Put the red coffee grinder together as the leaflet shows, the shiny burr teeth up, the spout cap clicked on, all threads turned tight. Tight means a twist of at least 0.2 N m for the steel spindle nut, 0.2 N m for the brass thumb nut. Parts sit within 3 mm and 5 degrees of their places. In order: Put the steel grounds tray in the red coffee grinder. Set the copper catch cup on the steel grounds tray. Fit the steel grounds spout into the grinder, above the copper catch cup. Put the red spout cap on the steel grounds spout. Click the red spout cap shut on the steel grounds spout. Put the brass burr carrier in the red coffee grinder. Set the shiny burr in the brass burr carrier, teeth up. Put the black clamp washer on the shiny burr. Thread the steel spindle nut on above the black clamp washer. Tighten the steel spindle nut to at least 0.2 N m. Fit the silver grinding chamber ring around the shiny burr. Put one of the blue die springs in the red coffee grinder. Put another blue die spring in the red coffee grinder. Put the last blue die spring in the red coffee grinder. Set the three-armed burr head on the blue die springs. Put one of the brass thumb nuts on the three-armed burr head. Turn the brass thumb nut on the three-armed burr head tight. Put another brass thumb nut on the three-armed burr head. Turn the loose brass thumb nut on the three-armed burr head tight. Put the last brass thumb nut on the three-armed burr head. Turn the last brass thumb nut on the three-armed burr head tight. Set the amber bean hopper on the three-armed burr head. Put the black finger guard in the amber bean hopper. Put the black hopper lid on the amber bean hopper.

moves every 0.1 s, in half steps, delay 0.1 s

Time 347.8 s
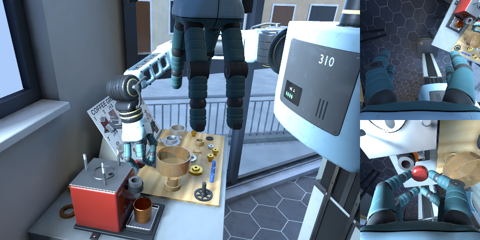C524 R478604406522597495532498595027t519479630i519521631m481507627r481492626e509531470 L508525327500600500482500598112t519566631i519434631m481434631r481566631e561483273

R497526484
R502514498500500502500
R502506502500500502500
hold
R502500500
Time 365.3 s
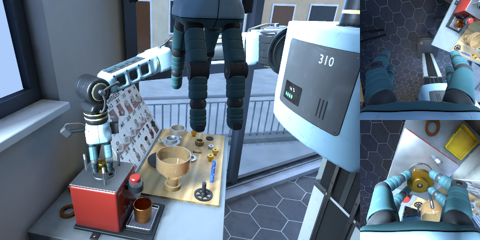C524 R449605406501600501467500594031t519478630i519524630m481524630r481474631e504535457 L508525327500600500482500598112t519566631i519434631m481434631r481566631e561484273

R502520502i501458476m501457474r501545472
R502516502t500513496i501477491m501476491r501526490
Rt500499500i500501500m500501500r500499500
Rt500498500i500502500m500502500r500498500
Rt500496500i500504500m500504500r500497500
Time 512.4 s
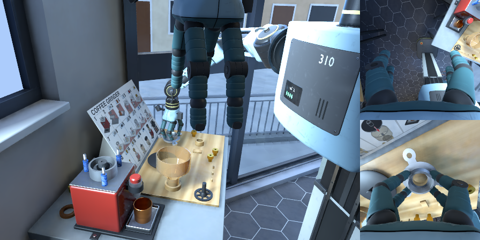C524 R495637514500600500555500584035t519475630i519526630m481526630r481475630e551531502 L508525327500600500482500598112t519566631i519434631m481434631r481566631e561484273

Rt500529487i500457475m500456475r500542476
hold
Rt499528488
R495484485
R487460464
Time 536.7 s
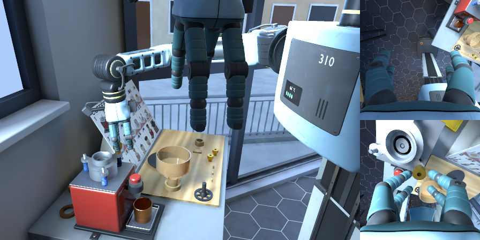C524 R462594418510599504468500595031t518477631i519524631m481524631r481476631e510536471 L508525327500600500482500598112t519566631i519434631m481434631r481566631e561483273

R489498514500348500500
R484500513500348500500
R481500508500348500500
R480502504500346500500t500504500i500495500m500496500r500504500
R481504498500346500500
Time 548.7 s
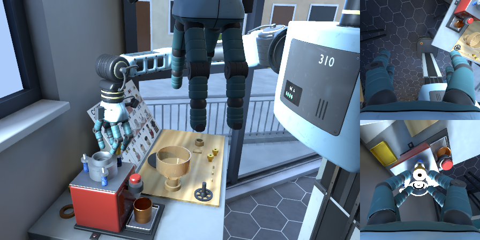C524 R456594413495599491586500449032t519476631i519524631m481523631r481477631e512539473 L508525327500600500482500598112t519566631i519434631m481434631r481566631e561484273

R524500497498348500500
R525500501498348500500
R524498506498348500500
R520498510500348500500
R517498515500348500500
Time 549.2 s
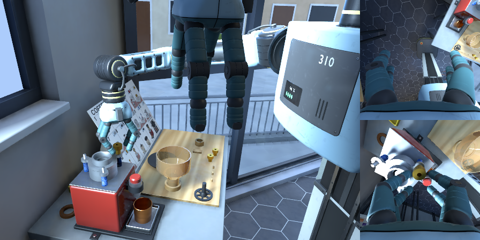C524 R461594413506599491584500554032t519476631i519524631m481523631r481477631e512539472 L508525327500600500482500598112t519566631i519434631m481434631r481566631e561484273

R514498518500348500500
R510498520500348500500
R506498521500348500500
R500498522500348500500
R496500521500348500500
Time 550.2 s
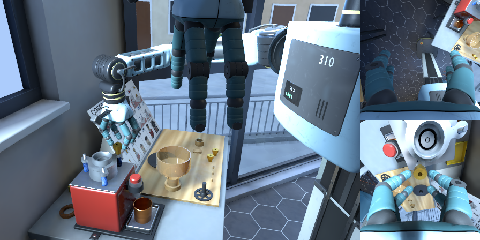C524 R460594421504599510406500534032t519476631i519524631m481523631r481477631e510536471 L508525327500600500482500598112t519566631i519434631m481434631r481566631e561484273

R482504500500350500500
R483504495500356500500t500505500i500495500m500495500r500505500
R489502494500396500500t500505500i500498500m500495500r500505500
Rt500506498i500490497m500491497r500509497
Rt500517492i500472487m500474487r500525487
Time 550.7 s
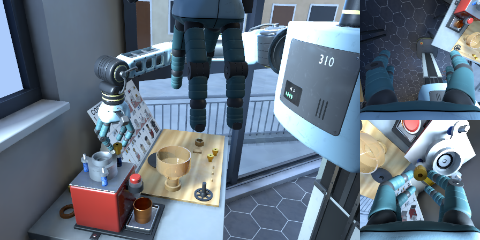C524 R455595420494599508419500442022t519482631i519520631m481517631r481483631e511534472 L508525327500600500482500598112t519566631i519434631m481434631r481566631e561484273

Rt500526486i500460475m500464476r500536476
Rt500523488i500462477m500473482r500527482
Rt500521489i500465479m500479486r500521486
Rt500520490i500466481m500481488r500519488
Ri500467481
hold
R502496500
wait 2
R509496502500548500500
R517496505500598500500
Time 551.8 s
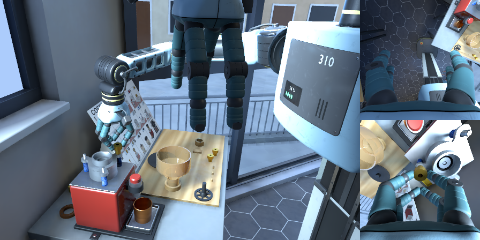C524 R455595420494599508421500439018t519484630i519518631m481505626r481495626e511534472 L508525327500600500482500598112t519566631i519434631m481434631r481566631e561484273

R522496506500636500500
R525496501500648500500
R524496497500652500500
R523496493500652500500
R520496488500652500500
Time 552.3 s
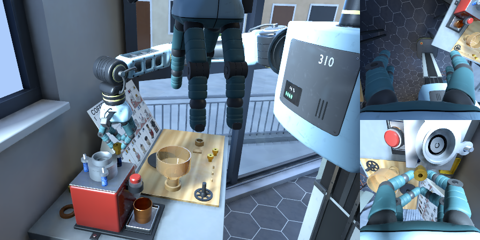C524 R459595421502599510402500521018t519484630i519518631m481505626r481495626e510536471 L508525327500600500482500598112t519566631i519434631m481434631r481566631e561484273

R517496484500652500500
R515496483500652500500e500504498
R511496482500652500500i500466480m500480487e500502500
R504496481500652500500
R500496480500652500500
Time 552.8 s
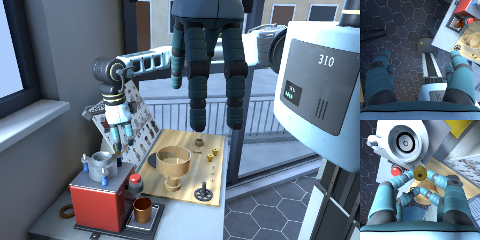C524 R462595418510599504465500594018t519484630i519517630m481505626r481495626e511537471 L508525327500600500482500598112t519566631i519434631m481434631r481566631e561483273

R496496480500652502500t500522490r500521487
R493496483500652502500
R489496486500652502500
R486496489500654500500
R482496493500654500500
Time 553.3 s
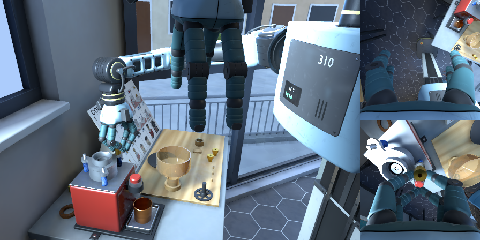C524 R461595413508599493568500573017t519483630i519517630m481505626r481495626e511539472 L508525327500600500482500598112t519566631i519434631m481434631r481566631e561484273

R482496500500652500500
R482496503500652502500
R483496507500652502500t500521490i500467481r500520488
R486496513500652502500
R489496516500652500500e500498500
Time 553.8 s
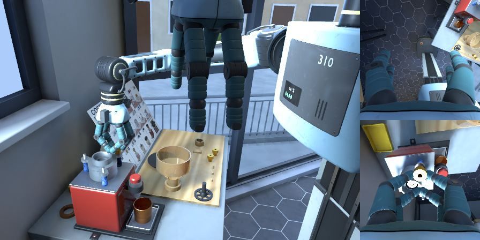C524 R456595412496599490592500461017t519483630i519517630m481505626r481495626e512540473 L508525327500600500482500598112t519566631i519434631m481434631r481566631e561484273

R492496520500652500500
R496496521500652500500t500516493i500474487m500485491r500515491
R500496522500652500500t500505498i500491496m500495497r500505497
R504496522502644500500t500499500i500501500m500501500r500499500
R505496515502604500500t500497500i500503500m500503500r500497500
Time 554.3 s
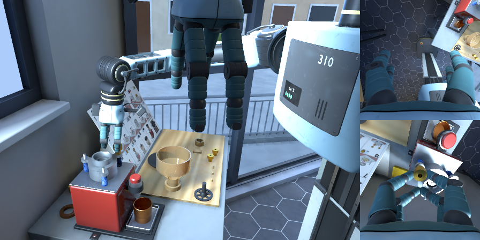C524 R454595416490599499506499400019t518483630i519518631m481506626r481495626e512541473 L508525327500600500482500598112t519566631i519434631m481434631r481566631e561484273

Rt500495500i500504500m500504500r500496500
hold
R502500500500504500500t500499500
Rt500500501m500508502r500492502
Rt500499500m500510503r500490503
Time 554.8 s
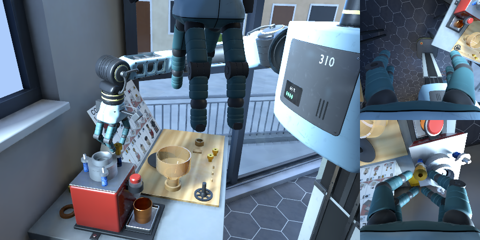C524 R454595418490599504461500408028t518478630i519523631m481510626r481490627e512541472 L508525327500600500482500598112t519566631i519434631m481434631r481566631e561484273

R503498495500474500500t500498501m500510504r500489504
R502496489500426500500m500507503
R501494484500382500500m500505502r500495502
R502492481500358500500i500501500
R506494480498350500500
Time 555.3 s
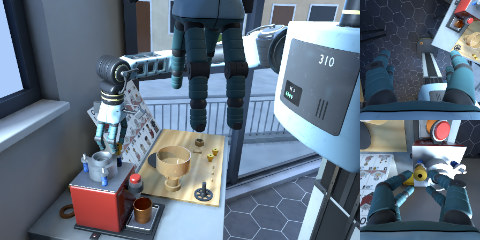C524 R454595417490599501493500400030t518476631i519523631m481521631r481478631e512541472 L508525327500600500482500598112t519566631i519434631m481434631r481566631e561484273

R513496481498348500500r500499500
R517498482498348500500m500501500
R520498486500348500500
R520498490500348500500
R524498495500348502500e495490497
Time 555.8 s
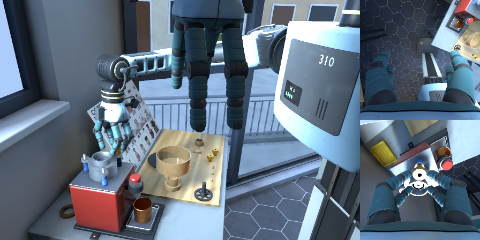C524 R456594413495599491586499449031t518476631i519524631m481523631r481477631e512540473 L508525327500600500482500598112t519566631i519434631m481434631r481566631e561484273

R524498499500350500500
R524498506500350500500
R522498508500348500500
R519498513498348500500
R515498515498348500500
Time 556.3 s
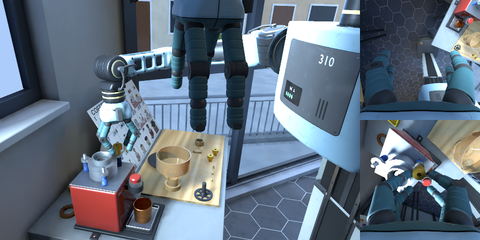C524 R461594413506599492584499554031t518476631i519524631m481524631r481477631e511539472 L508525327500600500482500598112t519566631i519434631m481434631r481566631e561484273

R512498520500348500500
R508500521500348500500
R504500522500348500500
R498498521500348500500
R494498520500348500500
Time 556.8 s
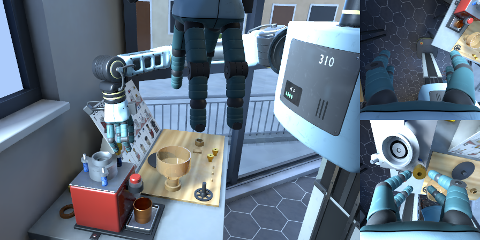C524 R463594417510599500500500600031t518476631i519524631m481524631r481477631e511537471 L508525327500600500482500598112t519566631i519434631m481434631r481566631e561484273

R489498518500348500500
R487498515500348500500
R482500510500348500500
R481502506500348500500e498486500
R480504500500348502500t500505500i500496500m500495500r500505500
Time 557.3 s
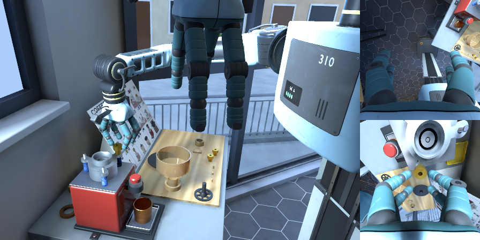C524 R460594421504599510406500534031t518476631i519524631m481524631r481477631e510536471 L508525327500600500482500598112t519566631i519434631m481434631r481566631e561484273

R481504496500350502500
R487502494500376500500t500506500i500496500m500495500r500505500
R493500497500422500500t500505500i500496500m500495500r500505500
R498500498t500501500i500496500m500496500
Rt500506497i500492497m500492497r500508497
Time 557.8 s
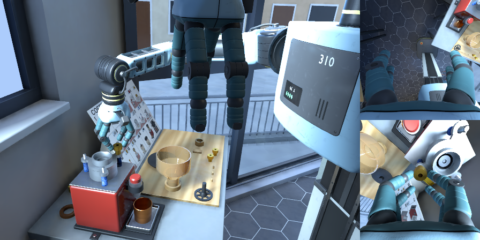C524 R456595420494599508419500442022t518482632i519520631m481518631r481482631e511534472 L508525327500600500482500598112t519566631i519434631m481434631r481566631e561484273

Rt500517493i500475489m500477489r500523489
Rt500525487i500464479m500467479r500533479
R504498501500508500500t500523489i500467482m500476485r500524485
R509498502500550500500t500522490i500469484m500481489r500519489
R515498505500596500500t500520491i500470485m500483490r500517490
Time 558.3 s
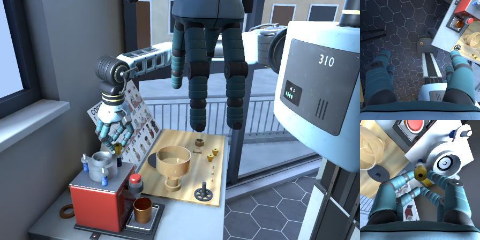C524 R455595420494599508421500438018t518484630i519518630m481505626r481495626e511534472 L508525327500600500482500598112t519566631i519434631m481434631r481566631e561484273

R521498504500632500500t500519492i500471486m500484491r500516491
R523498502500646500500i500472487m500485492r500515492
R524498497502650500500t500518492i500473487
R523498493502650500500t500518493i500474488m500486493r500514493
R520498490500652500500t500517493m500487493
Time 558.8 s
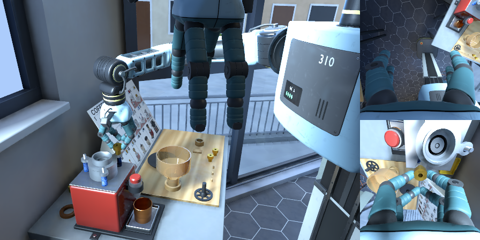C524 R459595421502599510402500521018t518484630i519518630m481505627r481495627e510536471 L508525327500600500482500598112t519566631i519434631m481434631r481566631e561484273

R518498486500652500500i500475489r500513493
R513498483500652500500t500516493i500476489m500488493r500512493
R511498482500650500500t500516494i500477490m500489494r500511494
R506498480500650500500e502504502
R500498482500652500500t501515494e503500504
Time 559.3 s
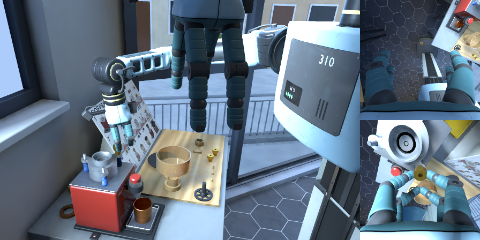C524 R462595417510599503474500597018t518484631i519518630m481506627r481495627e511538471 L508525326500600500482500598112t519566631i519434631m481434631r481566631e561484273

R497498482500652500500i500478491m500490495r500510495
R493498483500652500500i500479491
R489498486500652500500
R486498491500652500500t500515495i500480492m500491496r500509496
R483498495500652500500
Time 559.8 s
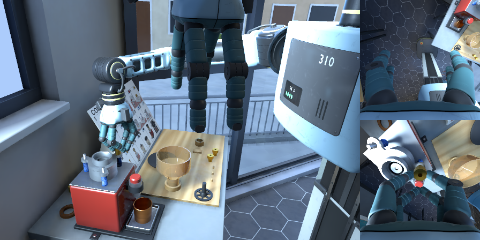C524 R461595413507599492575500566018t519483631i519518630m481506627r481495627e511539472 L508525326500600500482500598112t519566631i519434631m481434631r481566631e561483273

R484498499500652500500
R482498503500652502500t500514495i500481493m500492496r500508496
R483498507500652500500t500513495i500483493m500494497r500506497
R486498511500652500500t500512496i500485495m500496498r500504498
R489498514500652500500t501511496i500486495m500497498r500503498
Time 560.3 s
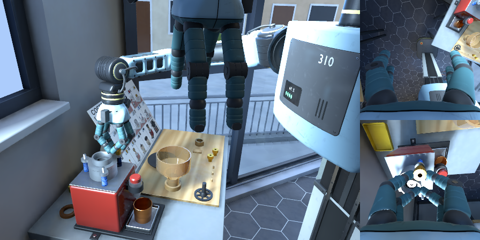C524 R456595412496599490593500463018t518483631i519518631m481506627r481494628e512540473 L508525327500600500482500598112t519566631i519434631m481434631r481566631e561483273

R491500518500652500500t501510497i500487496m500497499r500503499
R494500520500652500500m500498499r500502499
R498498521500652500500i500487495
R498498519500644502500t501509497m500498499r500502499e494502491
R496500513502602502500t500507497i500489496m500499500r500500499
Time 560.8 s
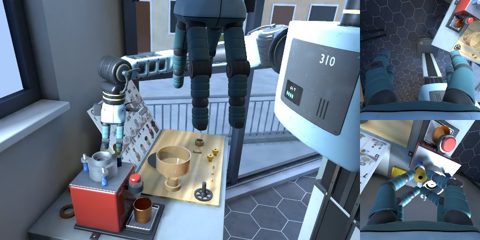C524 R455595416490599498509499400019t518484631i519519631m481507628r481494628e513542473 L509524327500600500483500598112t519566631i519434631m481434631r481566631e561483273

R500500508502556500500t500506498i500490497m500501501r500499501
Rt501508497m500501500r500499500
Rt501511496i500485495m500496498r500504498
Rt501512496i500483494m500494497r500506497
Ri500482493m500494497r500507497
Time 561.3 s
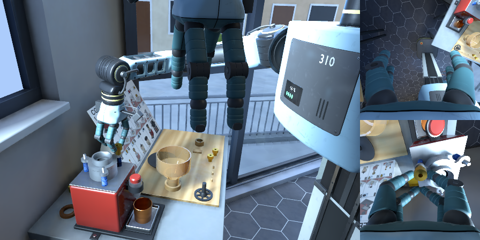C524 R454595418491599504464500407021t518483631i519519631m481507628r481493628e512541472 L508525327500600500482500598112t519566631i519434631m481434631r481566631e561483273

Rt501513495m500494497
Rt500509497i500486495m500496498r500505498
Rt500503499i500495498m500499499r500501499
Rt500499500i500501500m500501500r500499500
Rt500497500i500503500m500503500r500496500
Rt500495500i500505500m500505500r500495500
Rt500494500i500506500m500511502r500489502
Rt501496500i500503500m500512503r500488503
Rt501499500i500499500m500510503r500490503
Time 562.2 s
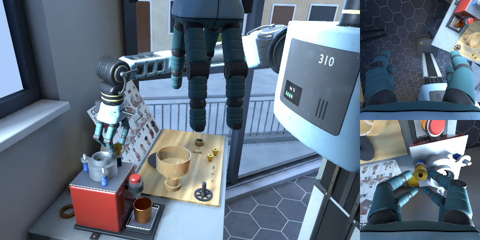C524 R454595418491599504464500407033t518477631i519525631m481514628r481486628e512541472 L508525327500600500482500598112t519566631i519434631m481434631r481566631e561483273

R502498498500492502500m500507502r500493502
R500496492500454500500
R499496486500410500500
R502496481500378500500
R504496481498364500500r500499500
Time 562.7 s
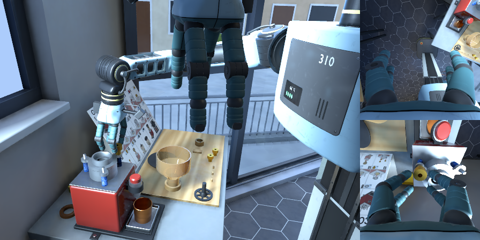C524 R454595417490599502485500401032t519476631i519524631m481523631r481478631e512541472 L508525327500600500482500598112t519566631i519434631m481434631r481566631e561483273

R511498482498360500500
R511502484500366500500t500506500i500495500m500495500r500505500
R510502488500404500500r500505500
Rt500506500i500494500m500495500
Rt500501500i500495500m500495500r500505500
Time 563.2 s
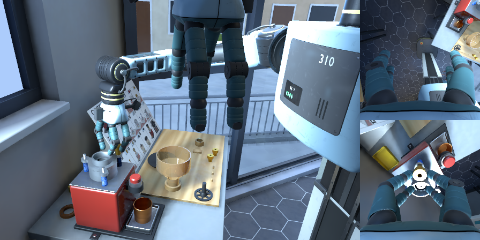C524 R455595413493599492574500433023t519481632i519520631m481519631r481481631e512541473 L508525327500600500482500598112t519566631i519434631m481434631r481566631e561483273

Rt500507497i500491497m500491497r500509497
Rt500518492i500474488m500476489r500524489
R502500502500508500500t500527486i500463477m500466478r500534478
R499498506500546500500t500525488i500465479m500475484r500525484
R496498511500590502500i500466481m500480488r500520488
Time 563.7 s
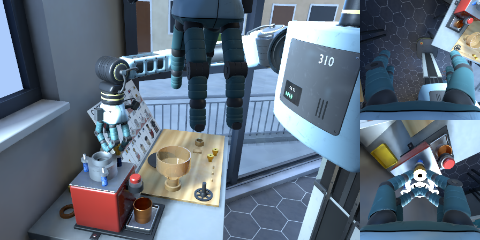C524 R455595413494599492576500435018t519483630i519517631m481505626r481495626e512541473 L508525327500600500482500598112t519566631i519434631m481434631r481566631e561483273

R495498515500622502500t500523490i500467482m500481489r500519489
R496498519500636500500t500522490i500468482m500482489r500518489e497500496
R500498518500642500500i500469483m500483490r500517490
R502498520500636500500t502521491i500470485m500484491r500516491
R499498515500598502500i500471485m500485491
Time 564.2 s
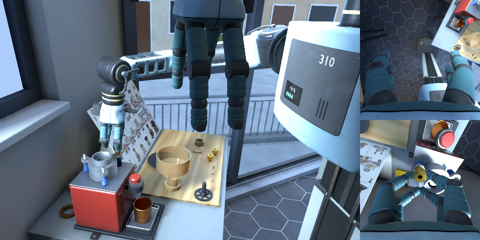C524 R454595416490600499507500400018t517483630i519517631m481505626r481495626e512541473 L508525327500600500482500598112t519566631i519434631m481434631r481566631e561484273

R494498509500554502500t501517493i499472486m500486492r500514492
R489498506t500516493i500474487m500488493r500513493
Rt499513495i500478490m500490495r500510495
Rt499511495i500480491m500492496r500508496
Rt499511496i500481492m500493497r500507497
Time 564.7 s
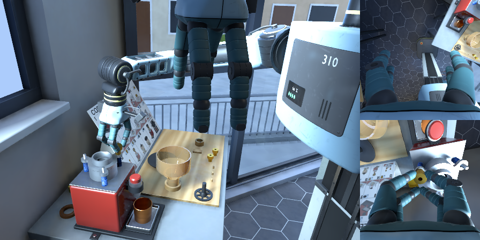C524 R456595417491599504465500406014t519486630i519516631m481505627r481494627e512542472 L509525326500600500482500598112t519566631i519434631m481434631r481566631e561484273

Rt500506498i500490496m500496498r500504498
Rt500501500i500499500m500499500r500501500
Rt500498500i500502500m500502500r500498500
Rt499497500i500503500m500504500r500496500
Rt499494499i500506499m500510501r500491501
Rt499494500i500506500m500512503r500488503
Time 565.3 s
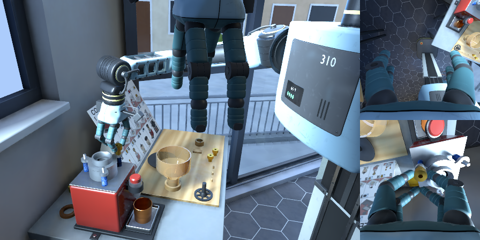C524 R455595418490599504464500407021t520482631i519520631m481507627r481492627e512542472 L508525326500600500482500598112t519566631i519434631m481434631r481566631e561484273

Ri500504500m500511503r500489503
Rt500498501i500500501m500508502r500492502
Ri500499500m500505501r500495501
Rm500503501r500497501
hold
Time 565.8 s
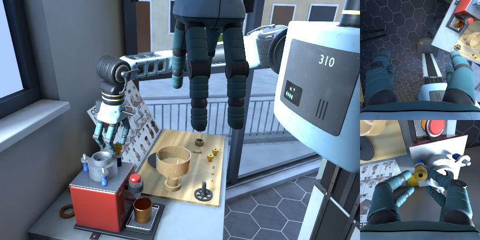C524 R454595418490599504464500407032t519476631i519524631m481521630r481479630e512542472 L508525327500600500482500598112t519566631i519434631m481434631r481566631e561484273

hold
Rm500501500r500499500
hold
R504494501500498500500t500497500i500503500m500504500r500496500
R507472505500492500500
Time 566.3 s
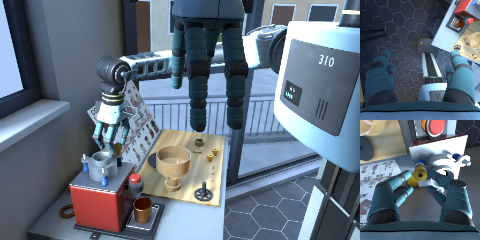C524 R454595418490599504464500407031t519476631i519524631m481523631r481477631e512542472 L508525327500600500482500598112t519566631i519434631m481434631r481566631e561484273

R517450513500478500500t500498500
R544448538500448500500m500501500r500499500
R572462565500418500500
R594480585500396500500
R606494593500386498500
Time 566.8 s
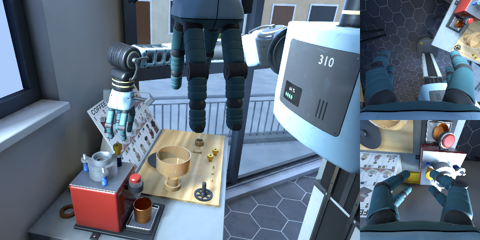C524 R461587425489599500496500400037t519473631i519526631m481527631r481474631e517538480 L508525326500600500482500598112t519566631i519434631m481434631r481566631e561484273

R608504595502384498500
R608510595502382498500
R608518593502382498500
R608524593502382498500
R607532589502382498500
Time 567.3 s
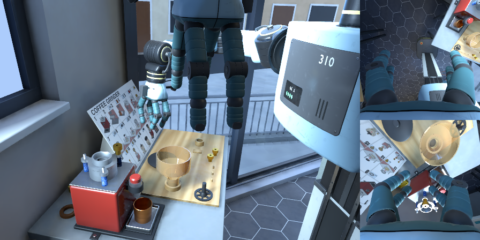C524 R481588443491599493566501425037t519473631i519526631m481527631r481474631e542530499 L508525327500600500482500598112t519566631i519434631m481434631r481566631e561484273

R607540589502382498500
R606546583500382498500e602450511
R606552581500382498500
R603558578500382498500
R603564576500382500500
